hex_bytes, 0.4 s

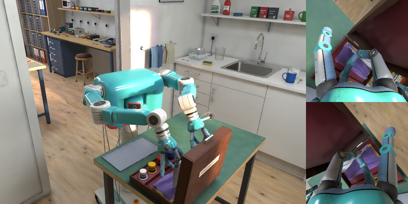R 104 659 830, 36 88 -31, -66 48 57, 1, tips 0 -8 122, 81 0 120, 0 6 120, -76 0 122. L 249 656 996, 36 88 -31, 66 -48 -58, 0, tips 0 7 121, 75 0 122, 0 -6 119, -75 0 122. Base. Camera 847, 1 41 91, 100 -2 0

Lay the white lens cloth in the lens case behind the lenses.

8427F386D829811813FFF8008008008008008008008008008008008007C18148757EE7FF7FFFFF800800800800800800800800800800800800800800800
